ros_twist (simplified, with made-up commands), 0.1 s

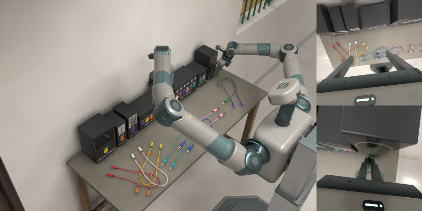R 723 -482 60, 33 0 -94, 0 -100 0, 14. L 626 199 356, 0 0 -100, 0 -100 0, 128. Base. Camera -281 1228 1580, 48 -54 -69, -73 -68 2

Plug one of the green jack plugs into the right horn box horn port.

right_twist: {linear: {x: 0.046, y: -0.001, z: 0.001}, angular: {x: 0.00, y: 0.00, z: 0.00}}
right_gripper: {position: 0.000}
left_twist: {linear: {x: -0.004, y: 0.002, z: 0.002}, angular: {x: 0.00, y: 0.00, z: 0.00}}
left_gripper: {position: 0.128}
cmd_vel: {linear: {x: 0.000, y: 0.000}, angular: {z: 0.00}}
